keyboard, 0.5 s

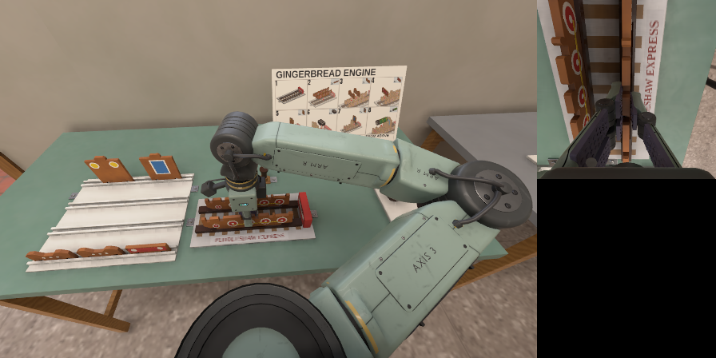R -51 455 278, 1 100 1, 8 1 -100, 8. Base. Head -5 48. Camera 500, 0 74 67, 100 0 0

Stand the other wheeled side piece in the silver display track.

> f1 z40
